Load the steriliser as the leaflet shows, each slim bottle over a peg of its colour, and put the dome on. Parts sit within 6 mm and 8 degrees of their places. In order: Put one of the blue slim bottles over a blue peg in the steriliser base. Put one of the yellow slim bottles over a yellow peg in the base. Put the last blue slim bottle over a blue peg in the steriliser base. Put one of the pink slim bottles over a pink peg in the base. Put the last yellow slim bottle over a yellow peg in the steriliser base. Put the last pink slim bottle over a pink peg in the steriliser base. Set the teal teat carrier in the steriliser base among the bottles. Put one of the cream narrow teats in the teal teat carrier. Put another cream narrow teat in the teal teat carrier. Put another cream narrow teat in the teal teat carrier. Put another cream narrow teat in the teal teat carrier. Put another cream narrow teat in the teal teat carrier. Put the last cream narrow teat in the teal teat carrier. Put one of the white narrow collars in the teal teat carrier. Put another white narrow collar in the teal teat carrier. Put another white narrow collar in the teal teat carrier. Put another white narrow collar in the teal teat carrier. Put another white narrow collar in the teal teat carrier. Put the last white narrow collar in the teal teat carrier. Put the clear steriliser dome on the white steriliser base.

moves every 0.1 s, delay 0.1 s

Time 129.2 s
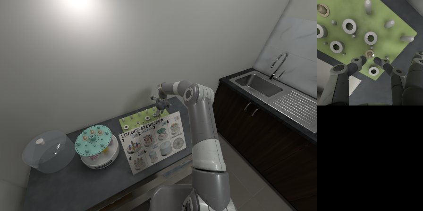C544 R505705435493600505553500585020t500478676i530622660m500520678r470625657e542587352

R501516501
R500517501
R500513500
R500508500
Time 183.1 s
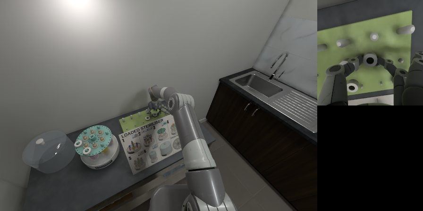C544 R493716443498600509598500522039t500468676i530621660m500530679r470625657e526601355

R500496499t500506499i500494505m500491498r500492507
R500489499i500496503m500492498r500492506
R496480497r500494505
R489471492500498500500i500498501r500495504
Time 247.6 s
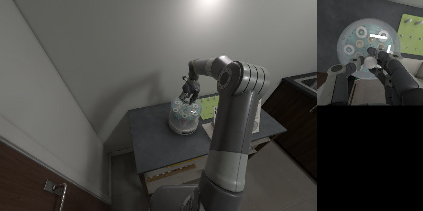C544 R554656423499600509593497536025t500474675i530501676m500522679r470506676e558550325

R500501499
hold
hold
Rt500505499m500490497
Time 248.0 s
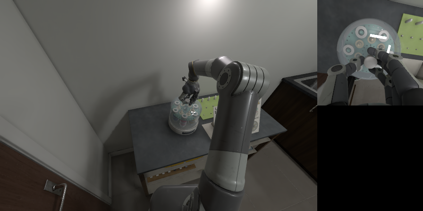C544 R554657423499600510593497536025t500474675i530501676m500522679r470506676e558550325

hold
R500499500
R501503499
R501507498
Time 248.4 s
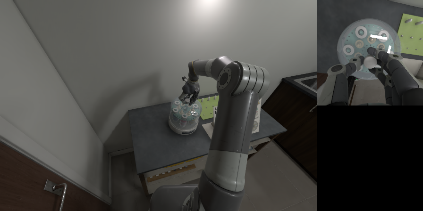C544 R554657423499600510593497536025t500473676i530501676m500522678r470506676e558550325

R501508499
R500505500
R500503500
R500501499
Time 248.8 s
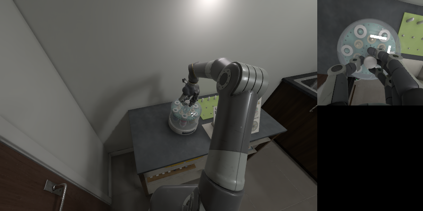C544 R554660423499600510593497536025t500473676i530501676m500522678r470506676e559551326

hold
R500500499
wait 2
R500501500t500503499m500495498
Rt500500501m500499500
R500500499t500498500i500502500m500501500r500502500
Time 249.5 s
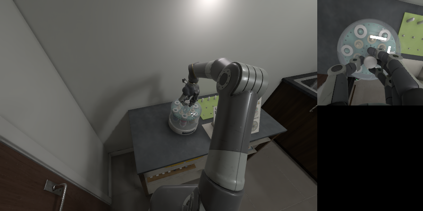C544 R554661423499600509593497536025t500473676i530501676m500522679r470506676e559551326

Rt500497500i500503500m500503500r500503500
Rt500496499i500505500m500504499r500505500
Rt500491500i500513501m500508500r500513501
Rt500483500i500528501m500514499r500518501
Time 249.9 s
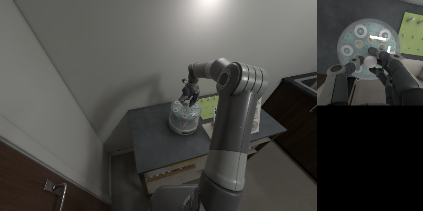C544 R554661422499600509593497536031t500471676i530503676m500525679r470509676e559551326

Rt500478500i500536502m500520500r500524502
Rt500474500i500539501m500523500r500528502
Rt500472500i500529501m500527500r500533501
Rt500478500i500528500m500523500r500529501
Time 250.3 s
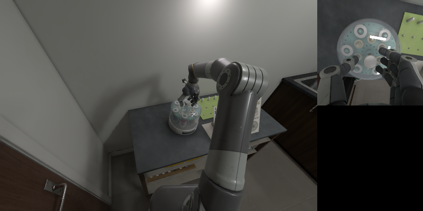C544 R554661422499600510593497536070t500451676i530538678m500544679r470533678e559551326

Rm500514499r500523499
Rt500495499
Rt500500499
Rt500502500
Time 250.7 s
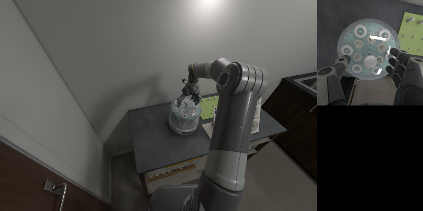C544 R554661423499600510593497536112t500431676i530564679m500565678r470563678e559551326

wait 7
R500499500
hold
hold
hold
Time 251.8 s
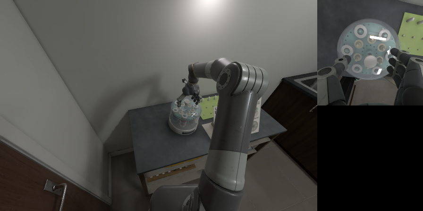C544 R554660423499600510593497536110t500432676i530565679m500566678r470565678e558551326

R500495500
R500486500e502497496
R502474498e502493492
R506464496
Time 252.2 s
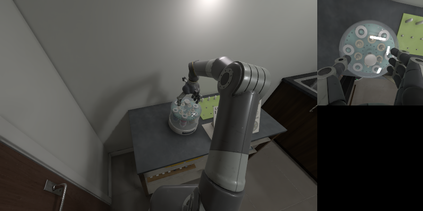C544 R554656422499600510593497536110t500432676i530565679m500566678r470565678e559550325

R514465490
R527478480
R537488474
R540491473
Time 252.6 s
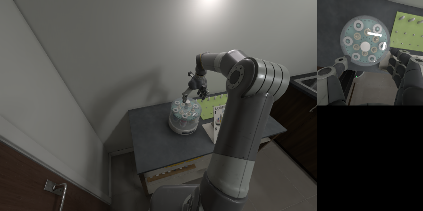C544 R563644416500600510593497536110t500432676i530565679m500566678r470565678e560544317

R539491473
R538491473
R538492472
R538492472
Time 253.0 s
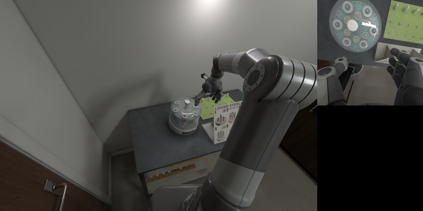C544 R581640404499599510593497536110t500432676i530565679m500566678r470565678e564538306

R536492475
R531493478
R524495483e507497489
R516496489
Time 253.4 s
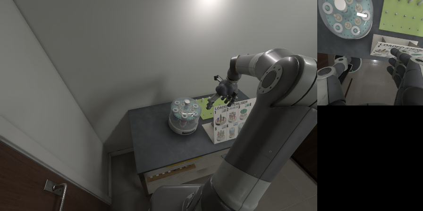C544 R596637393499599510593497536110t500432676i530565679m500566678r470565678e566535298

R510498493
hold
hold
hold
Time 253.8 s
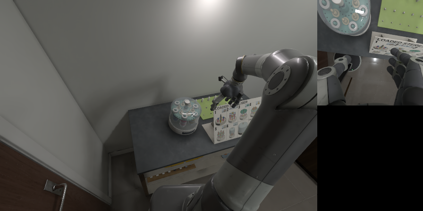C544 R599636390499600510593497536110t500432676i530565679m500566678r470565678e567534296

hold
hold
hold
hold
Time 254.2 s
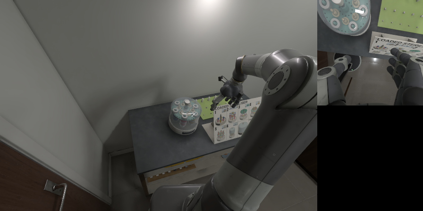C544 R599636390499600510593497536110t500432676i530565679m500566678r470565678e567535296

hold
hold
hold
hold
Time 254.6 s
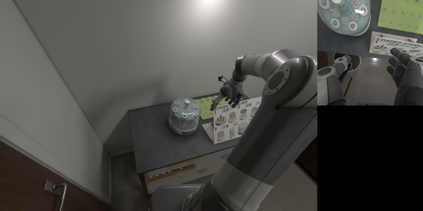C544 R599636390499600510593497536110t500432676i530565679m500566678r470565678e567535296

done
